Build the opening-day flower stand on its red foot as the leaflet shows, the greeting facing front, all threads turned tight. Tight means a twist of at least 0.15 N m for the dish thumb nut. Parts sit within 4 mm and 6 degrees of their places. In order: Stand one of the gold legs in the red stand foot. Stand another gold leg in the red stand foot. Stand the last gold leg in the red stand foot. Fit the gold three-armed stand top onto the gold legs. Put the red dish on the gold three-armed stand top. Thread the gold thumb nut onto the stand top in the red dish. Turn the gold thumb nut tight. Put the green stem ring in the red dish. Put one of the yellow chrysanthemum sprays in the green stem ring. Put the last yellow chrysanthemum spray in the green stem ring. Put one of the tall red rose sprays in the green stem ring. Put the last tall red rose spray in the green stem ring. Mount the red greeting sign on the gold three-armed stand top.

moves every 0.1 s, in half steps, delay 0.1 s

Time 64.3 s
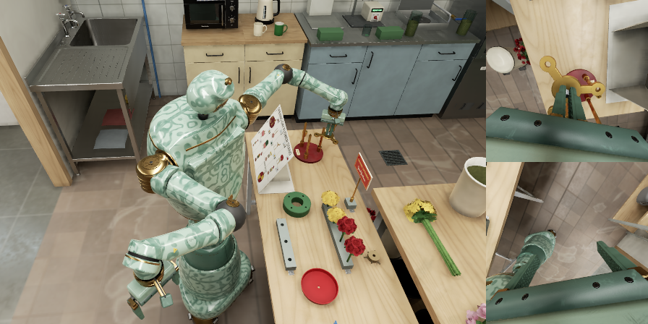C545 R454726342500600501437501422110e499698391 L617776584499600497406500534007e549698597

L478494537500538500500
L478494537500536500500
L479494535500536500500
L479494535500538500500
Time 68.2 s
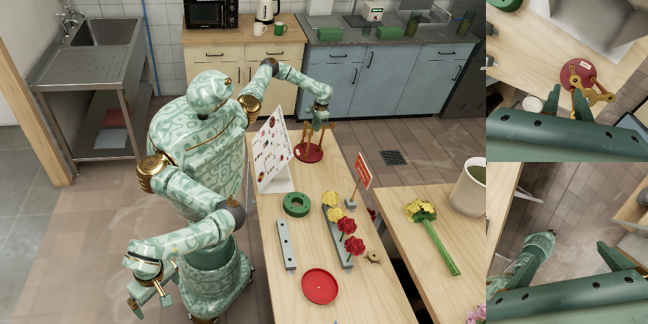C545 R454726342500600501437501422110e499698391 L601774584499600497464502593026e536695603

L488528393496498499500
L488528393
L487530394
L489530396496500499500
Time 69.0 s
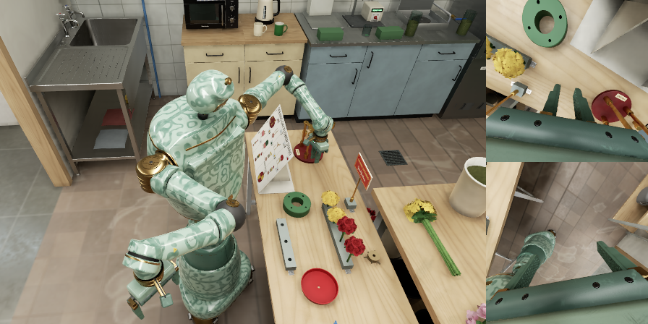C545 R454726342500600501437501422110e499698391 L596788538501600493463507592026e556702592

L489530396496500499500
L490530394497500497500
L490528394497498497500
L489528396e556534429
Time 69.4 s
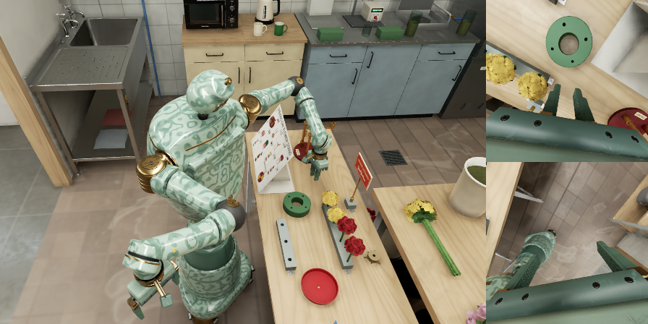C545 R454726342500600501437501422110e499698391 L593795512502600490461509592026e569711579

L489530396497500497500
L491528396497500497500
L489528396497498497500
L489528396
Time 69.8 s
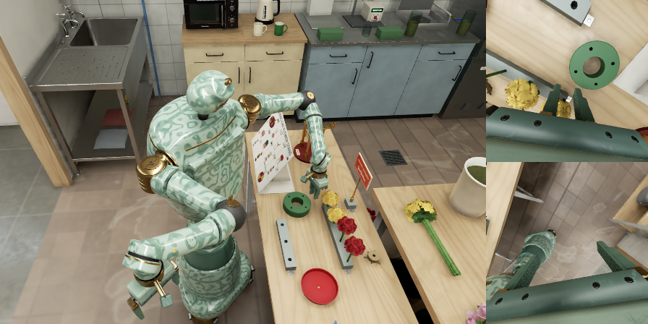C545 R454726342500600501437501422110e499698391 L590802489503599489461511591026e579719561

L490528394497500497500
L490528394494500497500
L490528394
L489528396497498497500
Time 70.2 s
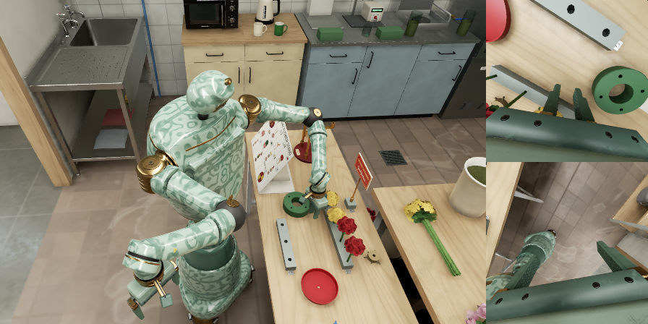C545 R454726342500600501437501422110e499698391 L588807468504599487461514591026e583727540

L489530396497498497500e497526401
L489530396497500497500
L491530396496500496500
L491532396
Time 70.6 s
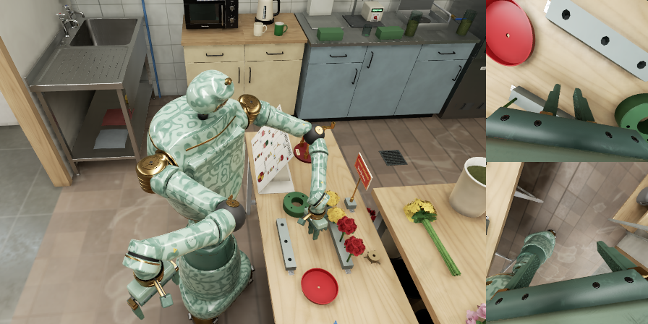C545 R454726342500600501437501422110e499698391 L584815442505599485460516590026e581733518

L492532398497500497500
L492532404496500496500
L493530430
L496524456
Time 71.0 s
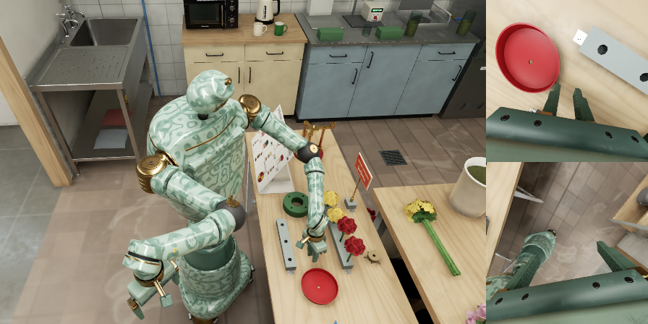C545 R454726342500600501437501422110e499698391 L582821424506598483460518590026e571739498

L500514482
hold
L501500501
hold
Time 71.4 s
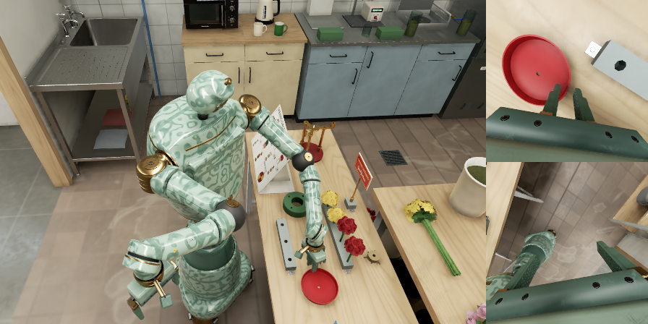C545 R454726342500600501437501422110e499698391 L582824420507598483460518590026e569740495

L500502500
L496512496
L491522492
L493528493
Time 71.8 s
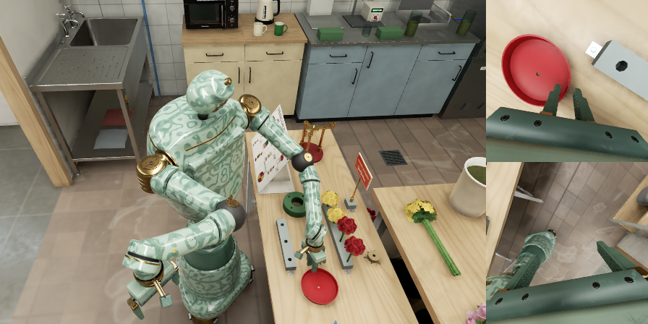C545 R454726342500600501437501422110e499698391 L581827419507598483460518590026e567742493

L496530499
L499518501
L500504500
hold
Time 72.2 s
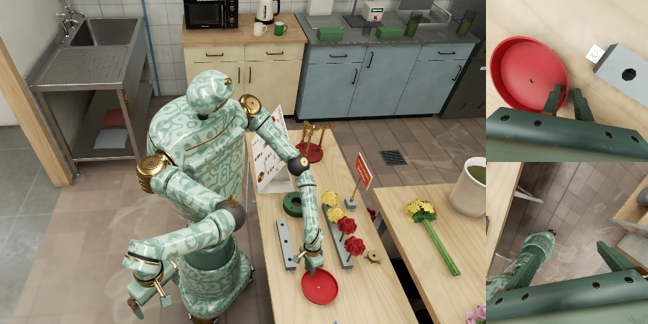C545 R454726342500600501437501422110e499698391 L580831419507598483460518590026e564744491

hold
L499500501500500500474
hold
hold
hold
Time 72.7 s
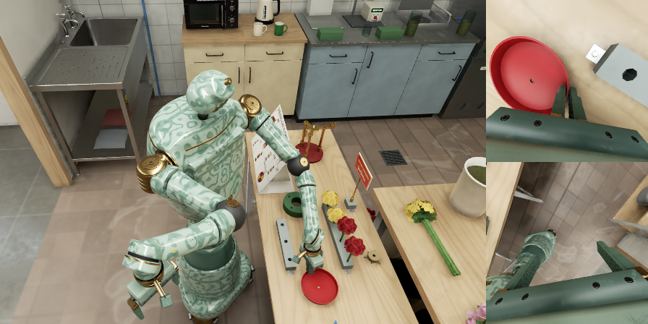C545 R454726342500600501437501422110e499698391 L580831419507598483460518590004e565744492

L500494500500498500500
L500466500500490500500
L499432501500482500500
L497406503500474500500e544448523
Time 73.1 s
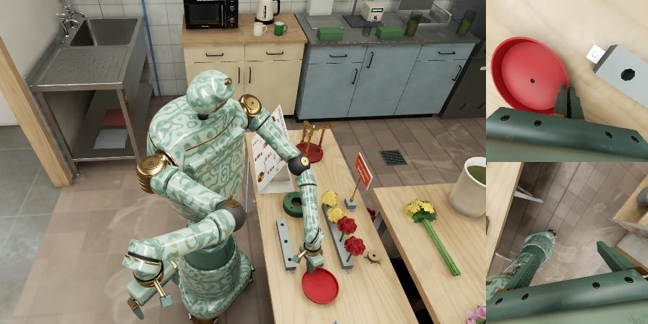C545 R454726342500600501437501422110e499698391 L580826418508598483456519588003e568741494

L495396503499468501500e544440520
L492394512500466500500
L490394520500466500500
L489398536500466500500
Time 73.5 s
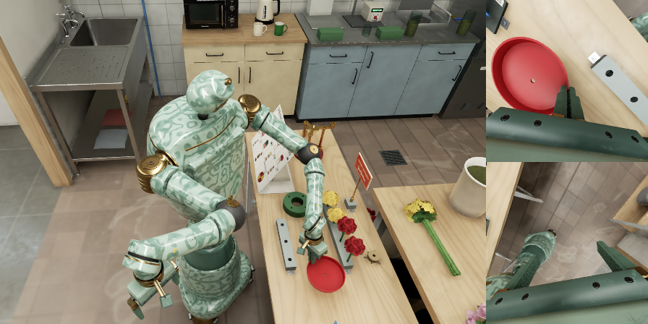C545 R454726342500600501437501422110e499698391 L579804420512598485436519575003e577728499

L487406550499466501500
L487420569499466501500
L488432583500464500500
L488450594500464500500
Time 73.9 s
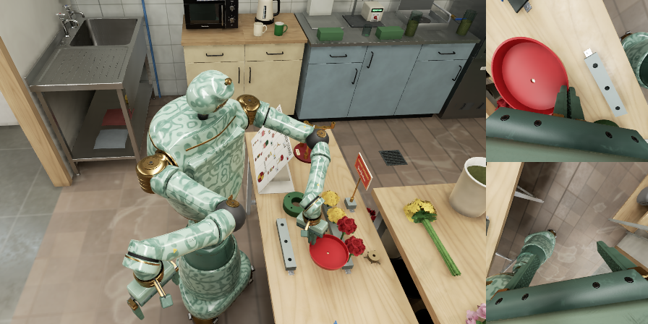C545 R454726342500600501437501422110e499698391 L577786433515598487420520556003e584717512

L487464601501466501500
L489476608501466501500
L492486608500466500500
L493490609500466500500
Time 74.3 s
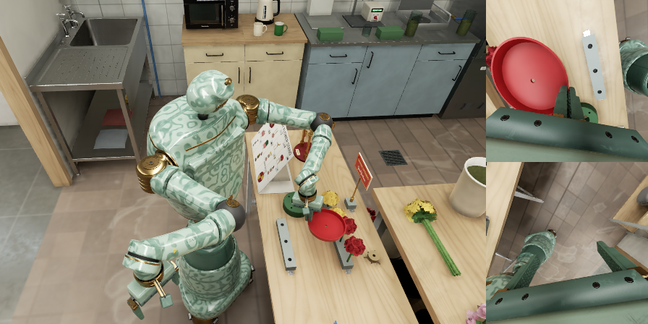C545 R454726342500600501437501422110e499698391 L575779455518598491408520534003e587711530

L495492611501466501500
L498494611501464501500
L500494610501464499500
L503494610501466499500
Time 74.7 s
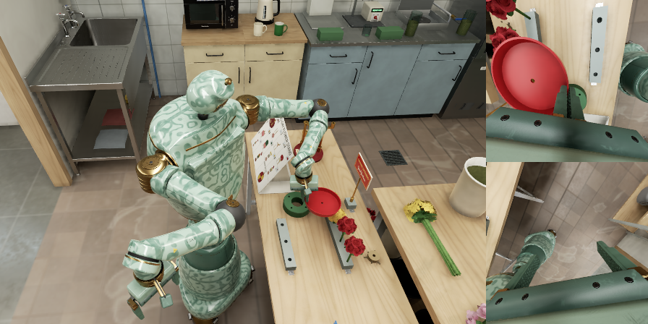C545 R454726342500600501437501422110e499698391 L575777478519598496402520509003e584709551

L508494611501466501500
L512494610500464500500
L515494610500464500500
L517494610500466500500
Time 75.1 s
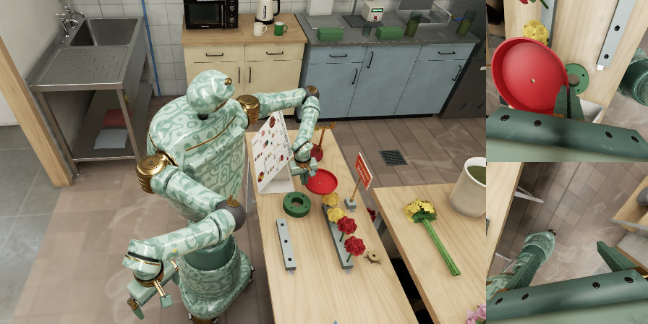C545 R454726342500600501437501422110e499698391 L577776502520598501403520483003e573707575

L520492607500466500500
L523492606501464499500
L523494606501464499500
L526496606501466499500e417494560
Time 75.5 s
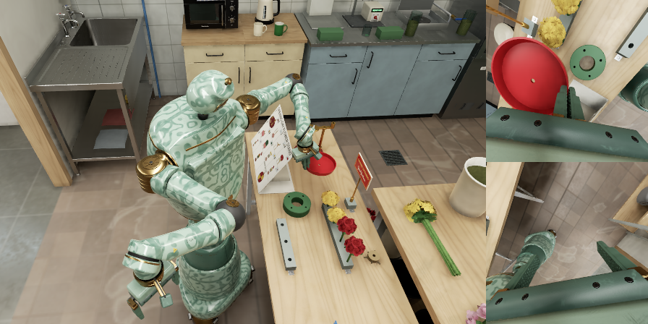C545 R454726342500600501437501422110e499698391 L582775525519598505411519459003e555704593

L526494606500466500500e419500546
L526494603500466500500e426498538
L526494603501466499500e434496529
L524494605501466499500e440500522
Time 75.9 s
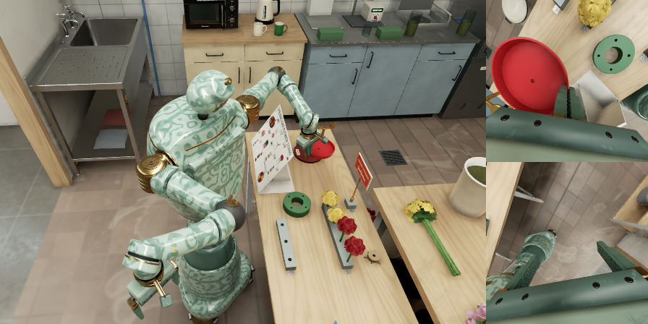C545 R454726342500600501437501422110e499698391 L588774548517598509424519437003e539703602

L524494605501466499500e447502517
L521494605501466499500e453500514
L519496605503466500500e465502509
L516500603503468500500
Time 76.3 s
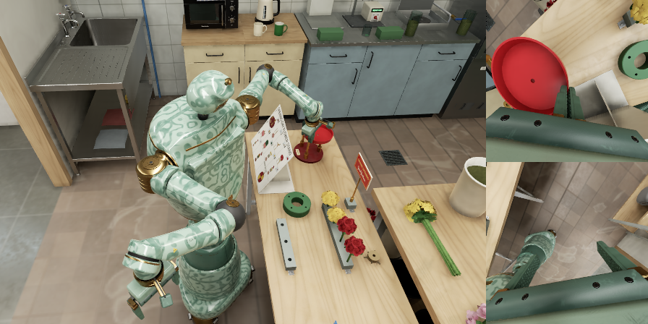C545 R454726342500600501437501422110e499698391 L594773571514598514443519420003e528704605

L512502597501470499500
L508506575501476499500
L504510549501484499500
L501506523501492499500
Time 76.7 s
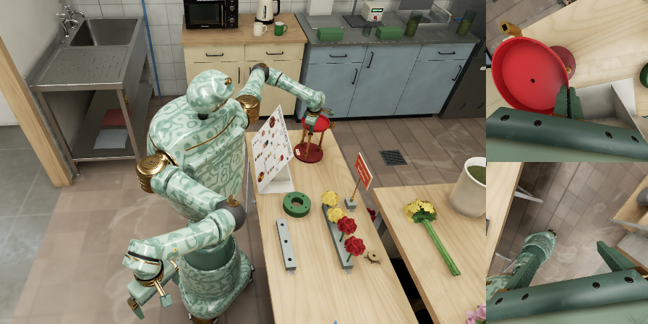C545 R454726342500600501437501422110e499698391 L597774589511598516461519410003e525704606

Le500508500
hold
hold
L503504500502500504500
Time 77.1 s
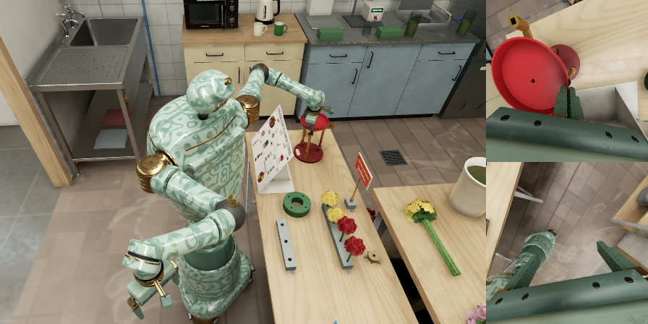C545 R454726342500600501437501422110e499698391 L597775591511598517463520409003e524704606

L506508500505500507500
L506510500
L503510500501500501500
L500512500
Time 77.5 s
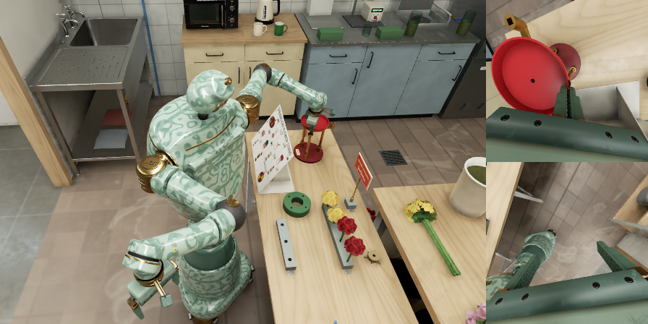C545 R455726342500600501437501422110e499698391 L598777591508598518462520410003e528704605

L497514500
L499518499e500510500
L500520500
L500516500
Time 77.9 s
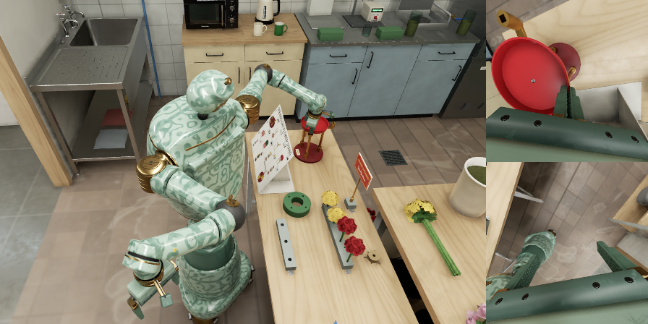C545 R454726342500600501437501422110e499698391 L598781591508598518462520410003e529705605

L500512500
hold
hold
hold
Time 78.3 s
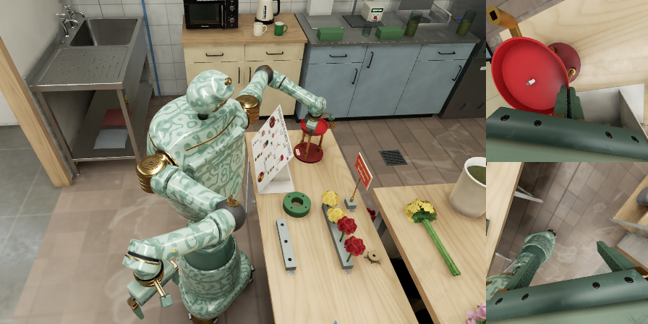C545 R454726342500600501437501422110e499698391 L598783591508598518462520410003e529705605

L497500500500500500512
hold
hold
L500498500
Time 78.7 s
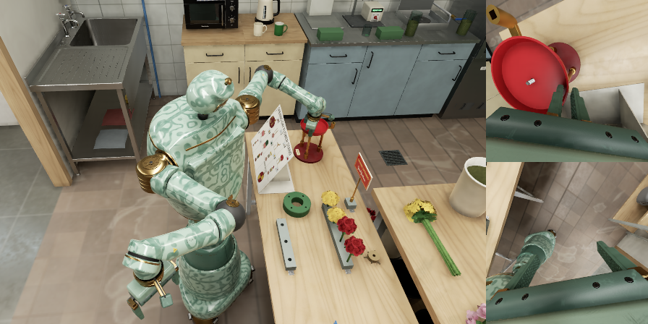C545 R454726342500600501437501422110e499698391 L598783591508598518462520410015e529705605

L501486499
L501462499500498500500
L508446485497492500539
L520442459494482500500e521490495
